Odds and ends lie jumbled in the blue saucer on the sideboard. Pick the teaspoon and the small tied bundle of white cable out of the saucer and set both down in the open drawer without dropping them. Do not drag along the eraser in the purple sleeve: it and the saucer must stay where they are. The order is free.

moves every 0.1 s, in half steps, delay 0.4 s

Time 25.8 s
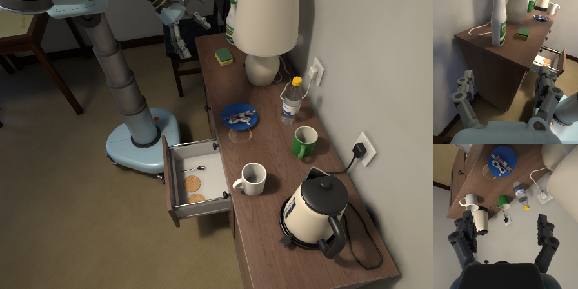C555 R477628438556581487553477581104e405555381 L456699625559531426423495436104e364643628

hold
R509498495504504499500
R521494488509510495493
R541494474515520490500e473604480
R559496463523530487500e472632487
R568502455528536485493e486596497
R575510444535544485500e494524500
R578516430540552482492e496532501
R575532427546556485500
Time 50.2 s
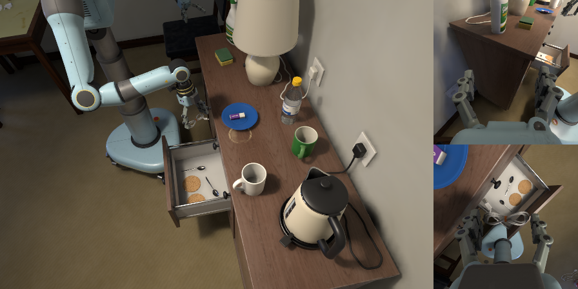C555 R464718432515598487447497415086e378660417 L456713625559531426423495436104e364657628

R501578502503462497500
R501578502502464495500
R501578502502464495500
R499576503502462495500
R501572502502464495500
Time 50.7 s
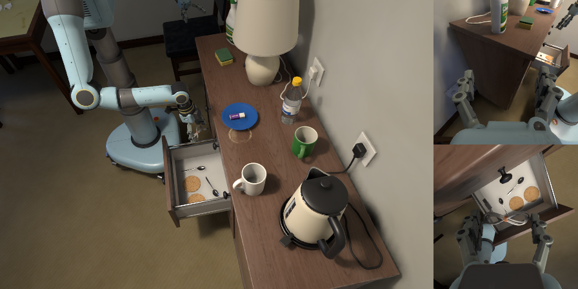C555 R463740432518598496480500402086e377664423 L456713625559531426423495436104e364657628

R500558500500472496500
R500540500500480496500
R499520503
hold
R500498500
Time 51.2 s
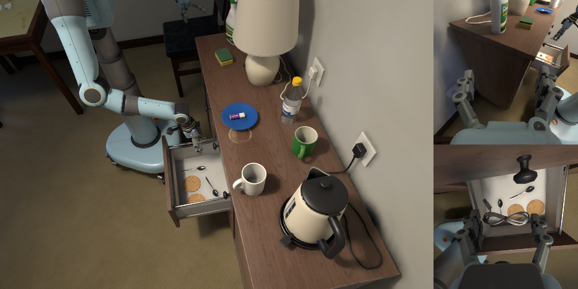C555 R464761432522597505514502401086e382666430 L456713625559531426423495436104e364657628

hold
hold
hold
R500502500 L500502500
R500510500500498500500e500510500 L498510501e498510501
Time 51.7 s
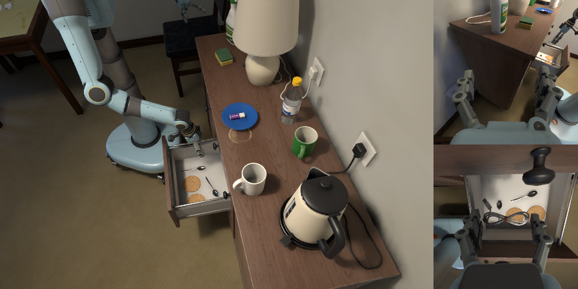C555 R464765433523597507520502402086e383667431 L456713625559531426423495436104e364657628

R500520500e499522498 L497520499e496522501
R497530499e499534498 L499532498e496534501
R497540499e500540500 L500540500e500540500
R500550500e503544503 L500548500e506544498
R500550500e506544504 L500550500e506544498
R500544500e503542501 L500546500e502542499
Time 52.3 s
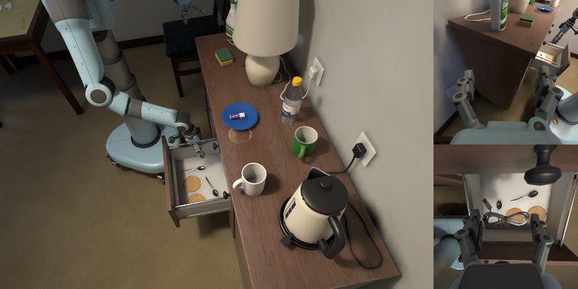C555 R463769432523597507521502402086e383671431 L455717625559531426423495436104e364662628

R500540500e500542500 L500540500e499542503
R500540500e500542500 L500540500e499542503
R499542498e500542500 L500542500e499542503
R499542498e502542499 L500542500e499542503
R498542501e502542499 L498542501e499542503
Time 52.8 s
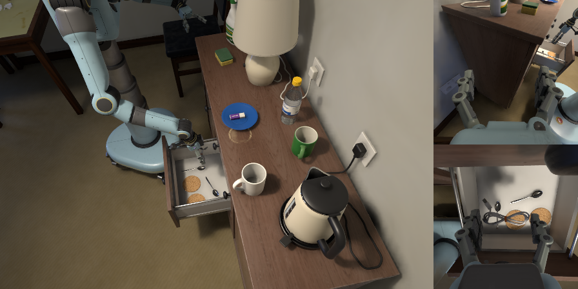C555 R463782433523597507521502402086e384683431 L455730625559531426423495436104e364673628

R500538500e500540500 L498538501e497540503
R500538500e500540500 L500540500e499540503
R500536500e499540498 L500538500e499540503
R500538500e499540498 L500538500e497540503
R499540498e502540499 L500540500e499540503
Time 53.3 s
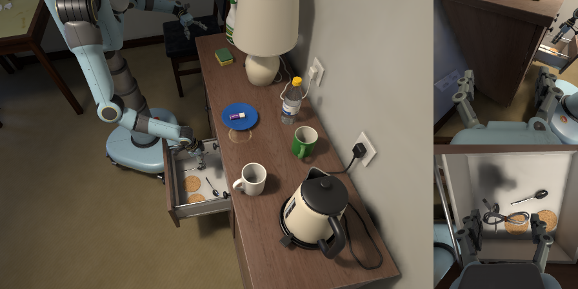C555 R463794432523597507521502402086e384694431 L455742625559531426423495436104e364685628

R500540500e500540500 L499540498e498540501
R500538500e499540498 L500536500e497540503
R500536500e499540498 L498538501e497540503
R500538500e500540500 L500540500e499540503
R500536500e499540498 L502534499e495540504
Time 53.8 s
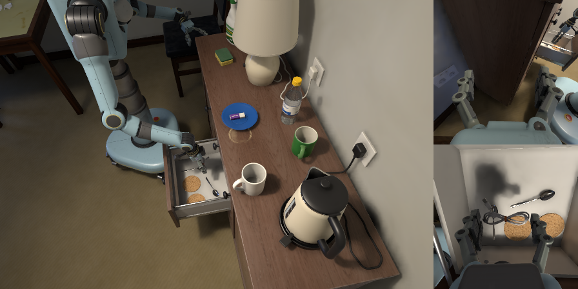C555 R463805432523597507521502402086e384704431 L455753625559531426423495436104e364696628

R501526502e493538492 L502524499e488538509
R500514500e495526493 L500514500e489524506
R502504499
hold
hold
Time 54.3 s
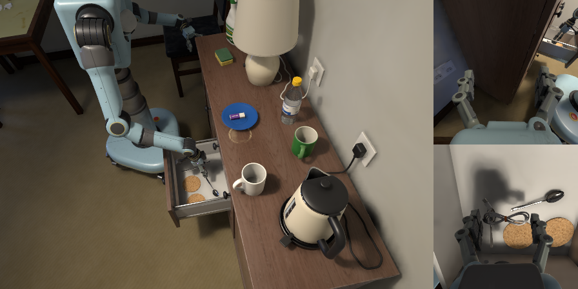C555 R463814432523597507521502402086e383715430 L456762625559531426423495436104e362707630

hold
L500500500
R505504502
R521514505
R537526507
R550538509500502500500
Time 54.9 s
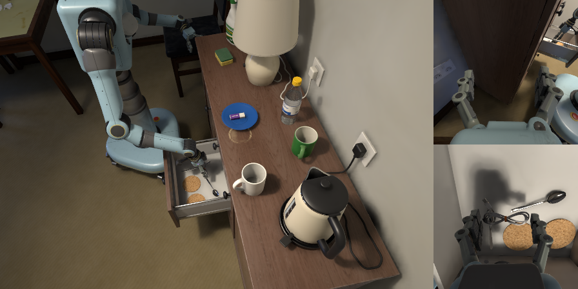C555 R464815432523597507521502402086e383716429 L456763625559531426423495436104e362708630

R551544511
R535546508
R517542504
R505532502
R502520499
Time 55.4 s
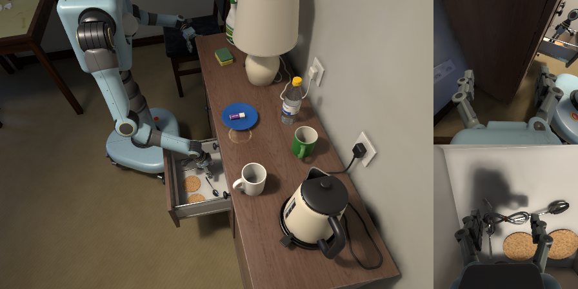C555 R472821434523597507521502402086e398718437 L456763625559531426423495436104e362708630

R500508500
R500502500
hold
hold
R497502499499500498515
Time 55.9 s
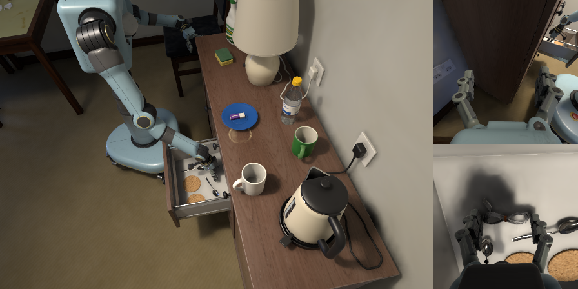C555 R476830435523597507520502402086e410716442 L456763625559531426423495436104e362708630

hold
hold
hold
R500494500
R498474501
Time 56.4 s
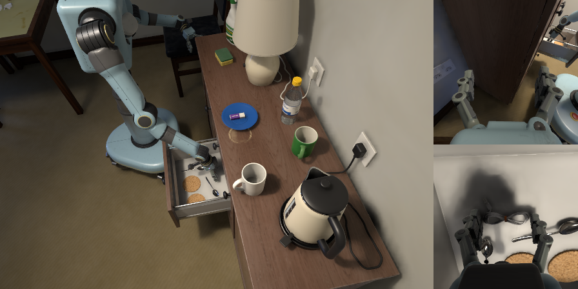C555 R476830435523597507521502402092e409716442 L456763625559531426423495436104e362708630

R490456497
R467448491
R447442490
R443430490501500502500
R454420492
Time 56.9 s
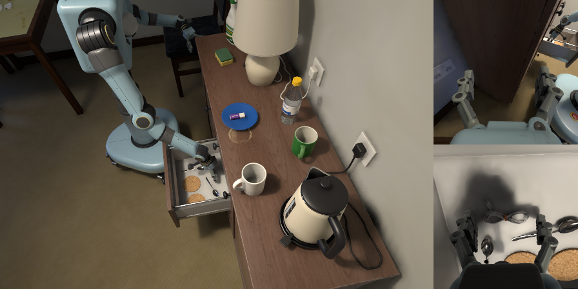C555 R476827435524597507521502402101e402718439 L456763625559531426423495436104e362708630

R474412495
R491406499
R498406501
R498414501
R500434500
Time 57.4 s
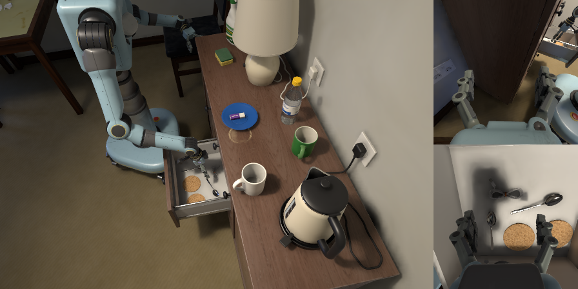C555 R464808433523597506520501402101e379714425 L456763625559531426423495436104e362708630

R500458500
R500480500
R500494500500500500500
hold
hold
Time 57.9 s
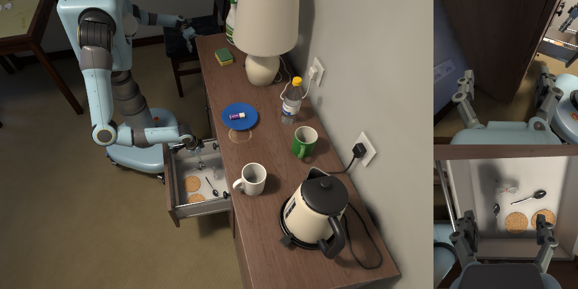C555 R463787433523597506520502402101e375707413 L456763625559531426423495436104e362708630

hold
hold
hold
hold
hold
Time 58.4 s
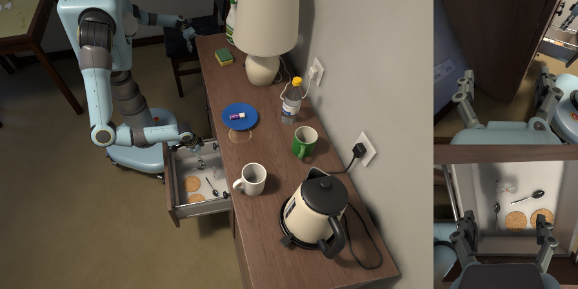C555 R463785433523597506520502402101e375707413 L456763625559531426423495436104e362708630

hold
hold
hold
hold
hold
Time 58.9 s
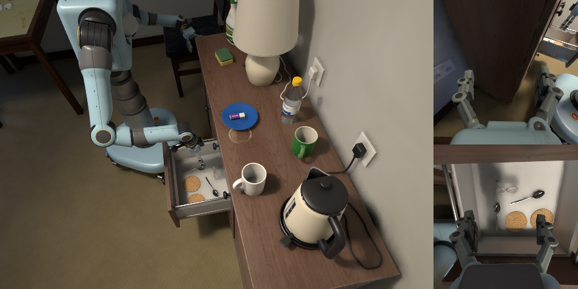C555 R463785433523597507520502402101e375707413 L456763625559531426423495436104e362708630

done
